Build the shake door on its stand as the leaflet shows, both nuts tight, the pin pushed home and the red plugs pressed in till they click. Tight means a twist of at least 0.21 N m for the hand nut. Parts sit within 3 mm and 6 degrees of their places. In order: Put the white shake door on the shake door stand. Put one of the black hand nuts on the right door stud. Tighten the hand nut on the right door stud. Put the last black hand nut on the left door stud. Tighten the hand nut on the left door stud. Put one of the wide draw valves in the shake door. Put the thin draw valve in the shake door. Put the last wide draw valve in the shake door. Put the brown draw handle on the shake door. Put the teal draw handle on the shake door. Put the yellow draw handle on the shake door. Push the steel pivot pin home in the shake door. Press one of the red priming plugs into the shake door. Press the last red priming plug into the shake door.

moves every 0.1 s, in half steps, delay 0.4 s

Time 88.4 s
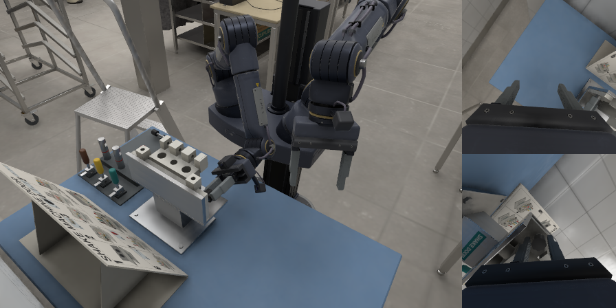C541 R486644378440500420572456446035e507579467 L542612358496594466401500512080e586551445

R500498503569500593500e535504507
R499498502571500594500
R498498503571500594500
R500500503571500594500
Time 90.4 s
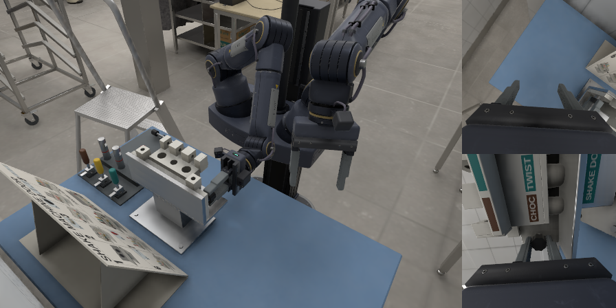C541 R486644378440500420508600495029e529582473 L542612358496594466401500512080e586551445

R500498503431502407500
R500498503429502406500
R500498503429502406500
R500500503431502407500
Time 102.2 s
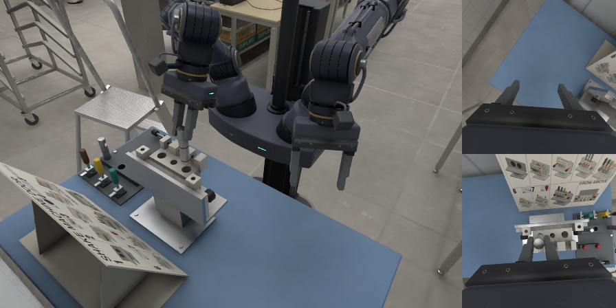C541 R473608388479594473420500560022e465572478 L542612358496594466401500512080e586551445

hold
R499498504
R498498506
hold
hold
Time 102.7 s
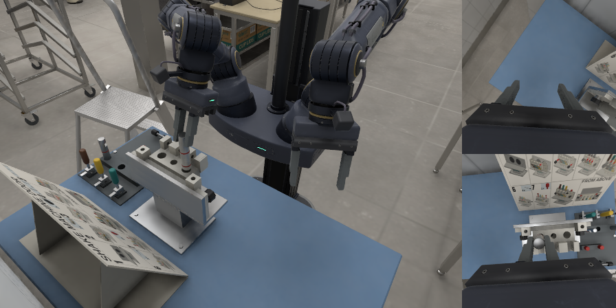C541 R473610389480594473420500560022e465572478 L542612358496594466401500512080e586551445

hold
hold
R499502502
R499506502
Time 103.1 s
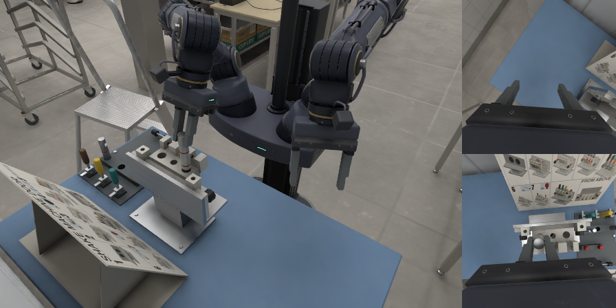C541 R473610389480594473420500560022e464572479 L542612358496594466401500512080e586551445

R498510503
R499516504
R499524504
R500534503
R499538504
R500540503
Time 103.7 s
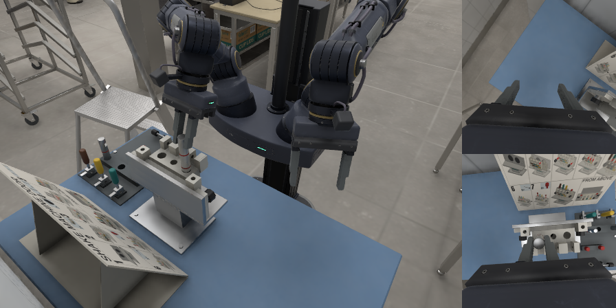C541 R473612389479594473420500560022e464572479 L542612358496594466401500512080e586551445

R500538503
R500536503
R499530504
R499520504e490510497
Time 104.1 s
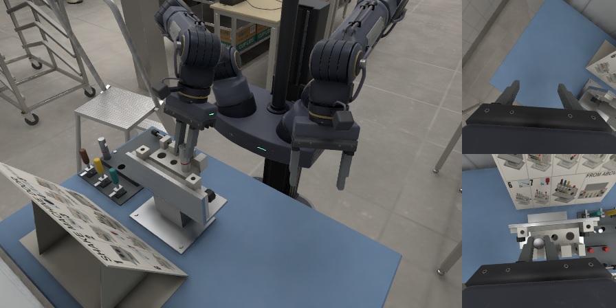C541 R473620389479594473420500560022e461573479 L542612358496594466401500512080e586551445

R500508503
R500502503
hold
hold
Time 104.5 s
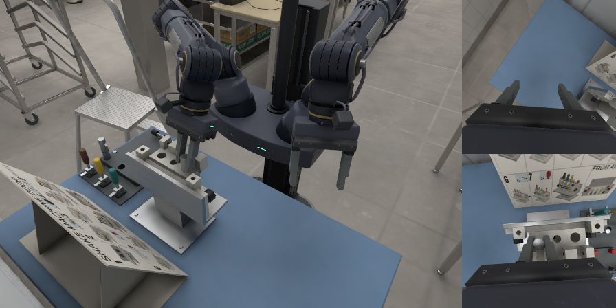C541 R473627389479594473420500560022e460573479 L542612358496594466401500512080e586551445

R500500503500500500510
R500500503500500500508
hold
hold
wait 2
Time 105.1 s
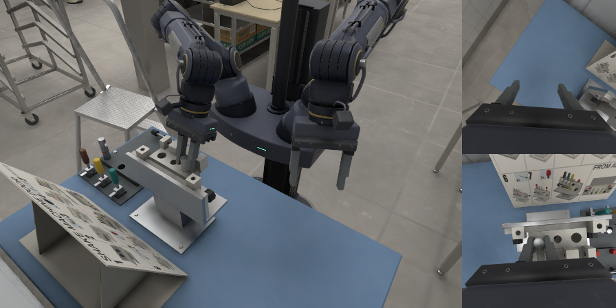C541 R473627389479594473420500560022e459574479 L542612358496594466401500512080e586551445

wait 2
R499484504
R499466504
R496440505
R490424510
R468436528
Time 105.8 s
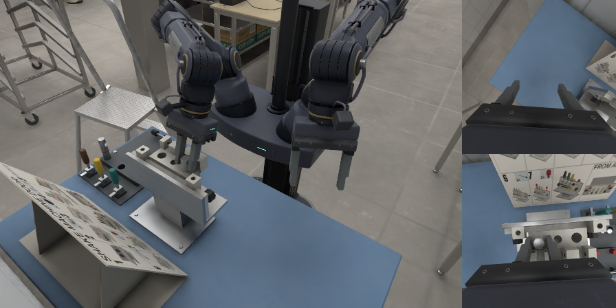C541 R473628389479594473420500560030e459574479 L542612358496594466401500512080e586551445

R442462548
R418484565e446480565
R414494570
R411496570
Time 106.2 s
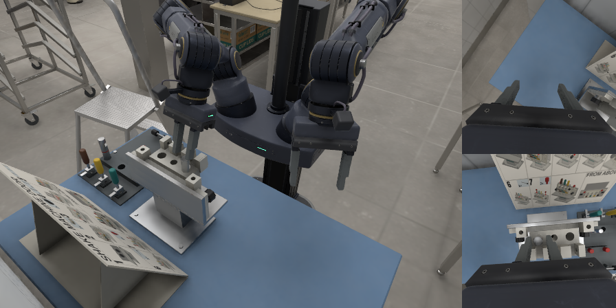C541 R472617389479594473420500560030e461572480 L542612358496594466401500512080e586551445

R411498570
R415504568
R422516563e469496565
R435538553
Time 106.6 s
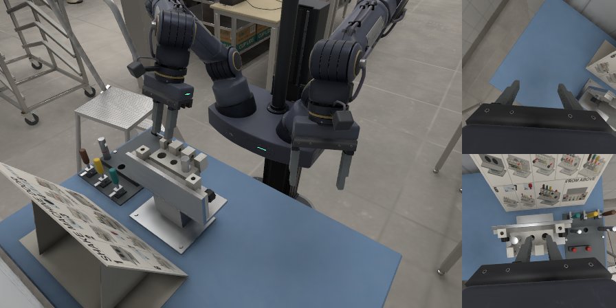C541 R457612401479594473420500560030e453568493 L542612358496594466401500512080e586551445

R449560539
R462582529
R473596522
R476602517
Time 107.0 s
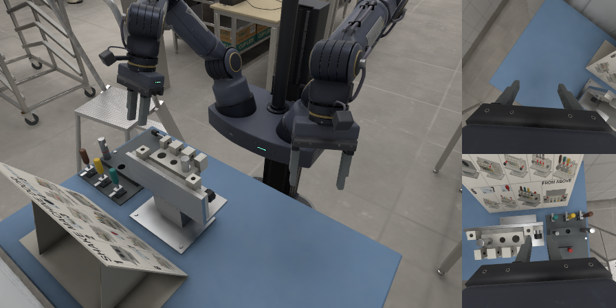C541 R440614414479594473420500560030e446565508 L542612359496594466401500512080e586551445

R480598515e473522499
R486574512
R491546508
R496518505
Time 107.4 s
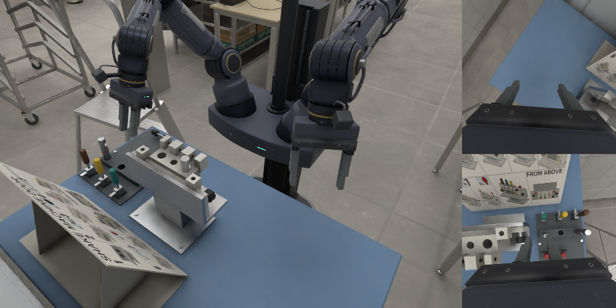C541 R430632421479594473420500560030e440567514 L542612359496594466401500512080e586551445

hold
R500498503
hold
R500502503
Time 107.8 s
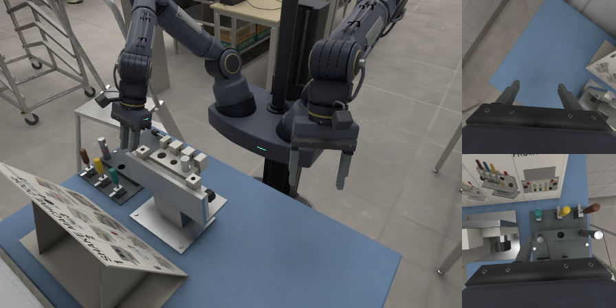C541 R427646423480594473420500560030e437570514 L542612359496594466401500512080e586551445

R500514503
R500530503
R500538500
R502540501
R502530501
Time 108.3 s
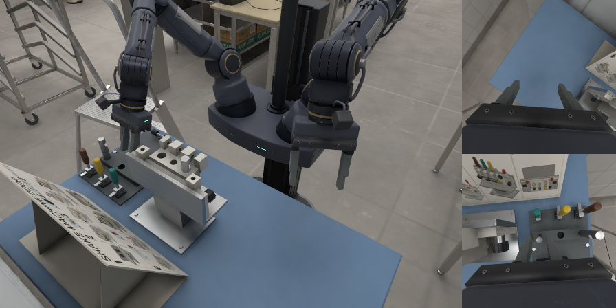C541 R427647423479594473420500560030e437570514 L542612359496594466401500512080e586551445

R500520503
hold
hold
hold
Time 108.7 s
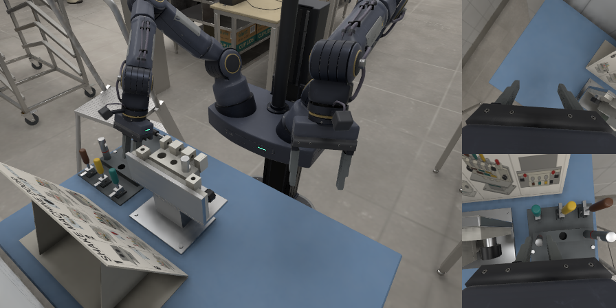C541 R427656423479594473420500560030e436572512 L542612358496594466401500512080e586551445

R502498501500500500471
hold
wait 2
R500500503
hold
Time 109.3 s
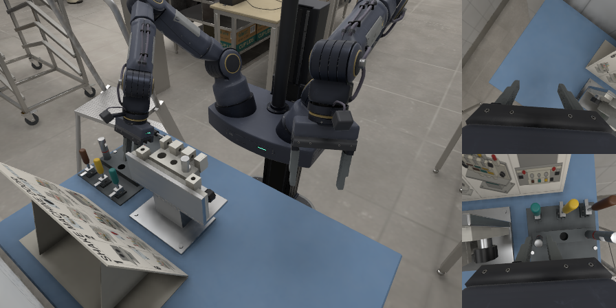C541 R427657423479594473420500560030e435572511 L542612359496594466401500512080e586551445

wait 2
R500490503
R500476503
R502452501
R502434501
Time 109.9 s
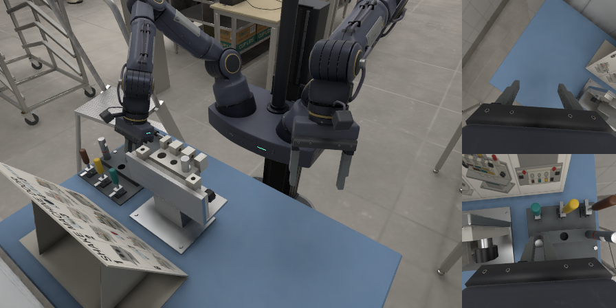C541 R427657423479594473420500560016e435572511 L542612359496594466401500512080e586551445

R502410501e514484518
R503396500e515482517
R507392498e518482509
R515394491e520484498
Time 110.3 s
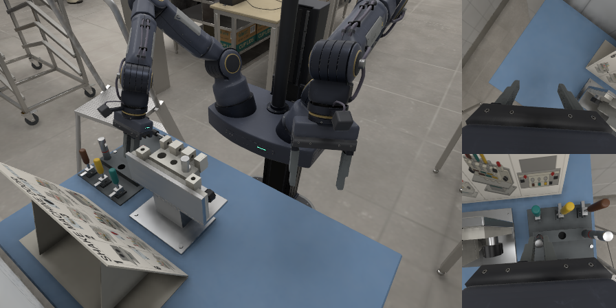C541 R427649423479594473420500560016e437570514 L542612359496594466401500512080e586551445

R529400480
R542406469
R554416461
R563424456
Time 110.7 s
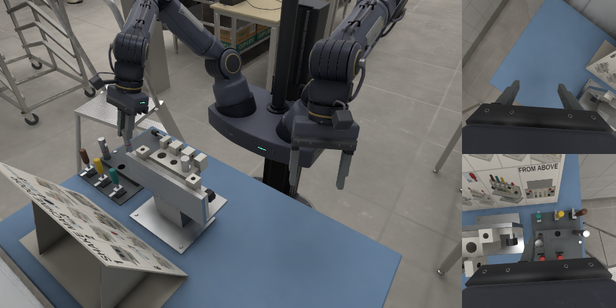C541 R428627422480594473420500560016e441566516 L542612359496594466401500512080e586551445

R570436451
R575450447
R582466442
R582484442e537516427
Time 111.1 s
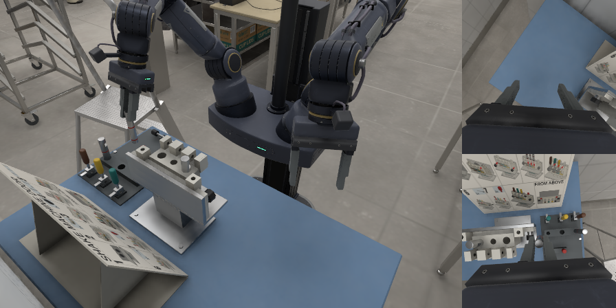C541 R437611415480594473420500560016e445565511 L542612359496594466401500512080e586551445

R575500447e534520435
R566512452
R541526471
R520534488
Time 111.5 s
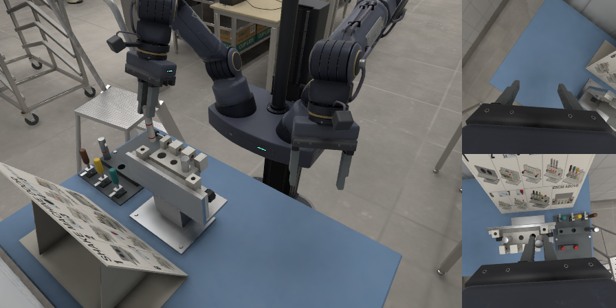C541 R455602402479594473420500560016e455566493 L542612358496594466401500512080e586551445

R504530501
R500518503
R500508503
hold
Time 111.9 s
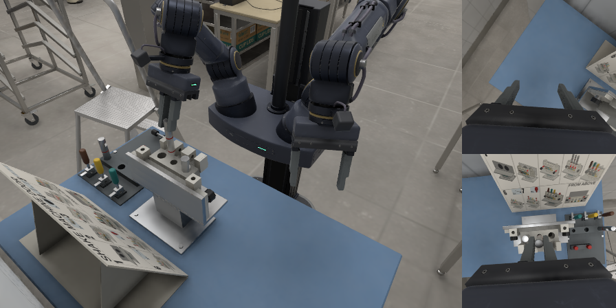C541 R464607395479594473420500560016e459569485 L542612358496594466401500512080e586551445

hold
hold
R499500504
hold
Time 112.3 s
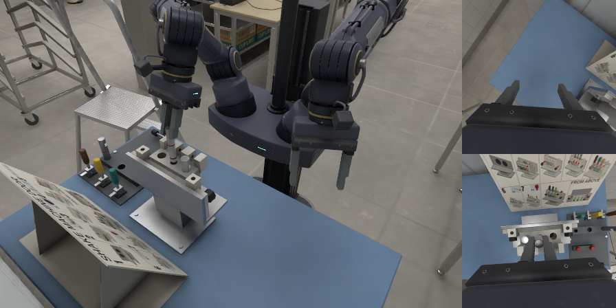C541 R465610395479594473420500560016e458569486 L542612358496594466401500512080e586551445

R499504504
R499508504
R498518503
R499524502
R500532503
R502538504
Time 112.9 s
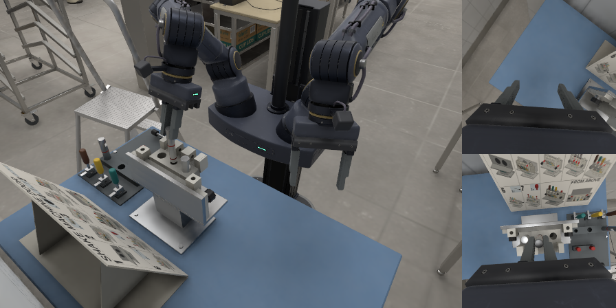C541 R464611395479594473420500560016e458569486 L542612358496594466401500512080e586551445

R500540503
R500540503
R499536504
R499530504
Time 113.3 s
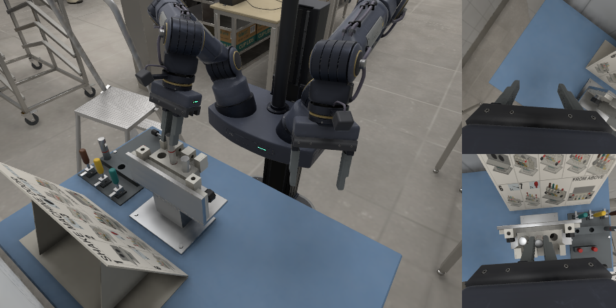C541 R464617395479594473420500560016e456570486 L542612358496594466401500512080e586551445

R500520503e490510497
R500512503
hold
hold
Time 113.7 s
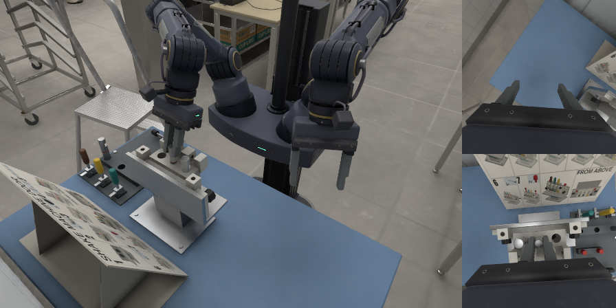C541 R464625395479594473420500560016e454571486 L542612358496594466401500512080e586551445

R500500503500498500510
R500500503500498500508
hold
hold
hold
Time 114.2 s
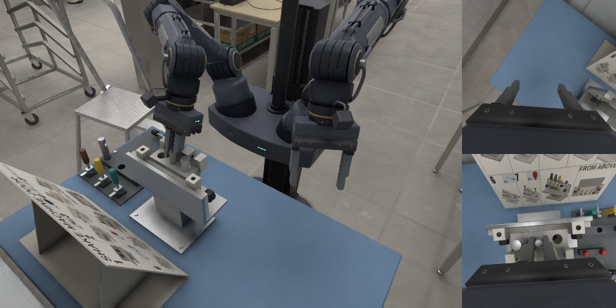C541 R464627395479594473420500560016e453572486 L542612358496594466401500512080e586551445

hold
hold
hold
hold
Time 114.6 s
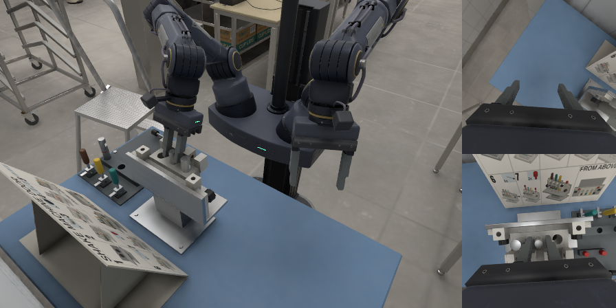C541 R464628395480594473420500560026e453572486 L542612358496594466401500512080e586551445

R500484503
R500466503
R498442503
R491428508
R468438528
R444462548
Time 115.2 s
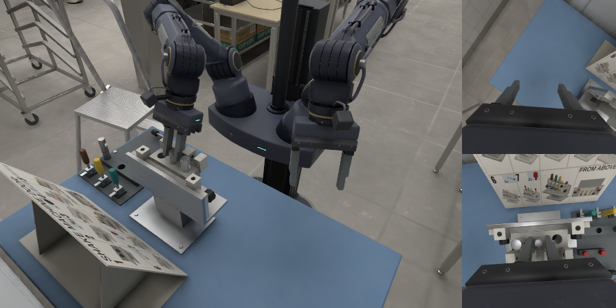C541 R464626395480594473420500559024e453572486 L542612358496594466401500512080e586551445

R425484563e461486566
R415494568e457488573
R413500571e463488575
R415504568500500500511e472490574
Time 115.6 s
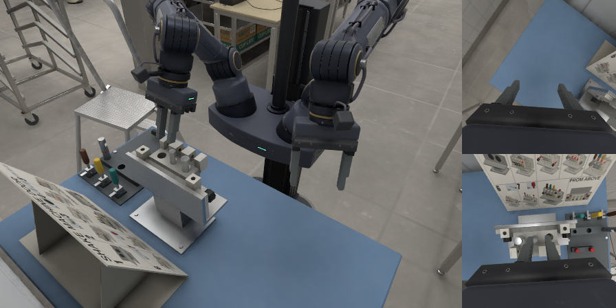C541 R460614398480594473420500559024e455569489 L542612358496594466401500512080e586551445

R418516565e475494570
R422532563e479496562
R424548560e481500556
R428558555e482504549
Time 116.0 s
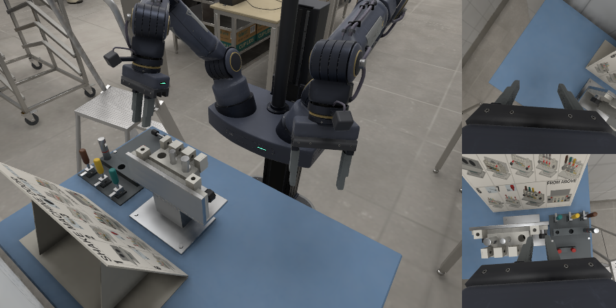C541 R441613414480594472420500559024e446565508 L542612359496594466401500512080e586551445

R431564552e482508542
R428568553e481510541
R429568554
R429566554
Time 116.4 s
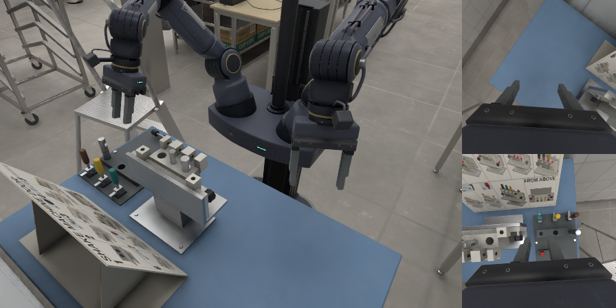C541 R425622425480594472419500559035e442565520 L542612359496594466401500512080e586551445

R433564552
R438558546
R454544535
R471526523
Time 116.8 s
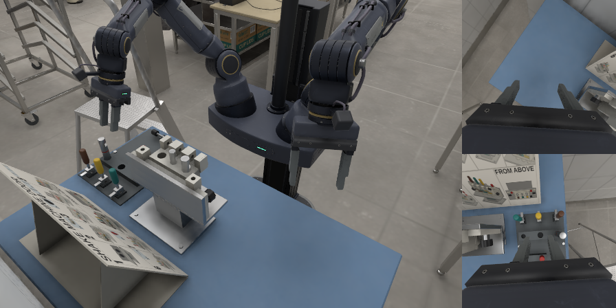C541 R412635435480594473420500559035e439566526 L542612359496594466401500512080e586551445

R487512513
hold
hold
hold
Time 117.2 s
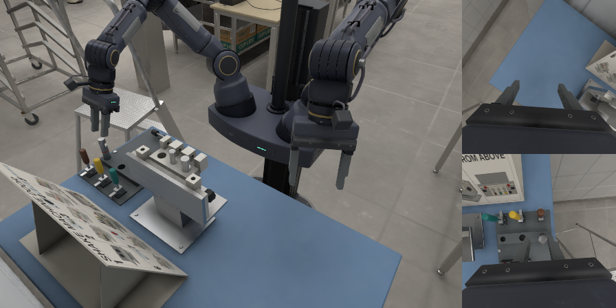C541 R400646443480594472419500559035e436569531 L542612359496594466401500512080e586551445

hold
hold
R504498498
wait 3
R500514503
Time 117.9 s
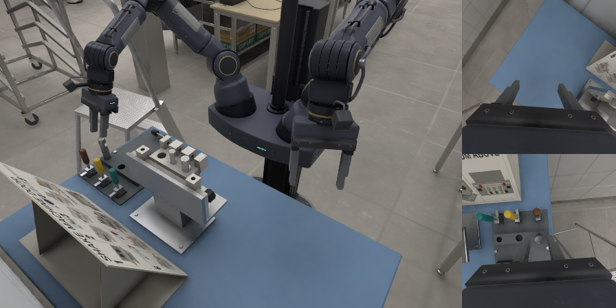C541 R399647444480594473420500559035e435569532 L542612359496594466401500512080e586551445

R500530503
R500540503e484516495
R502540501499502502500e484516495
R502532501
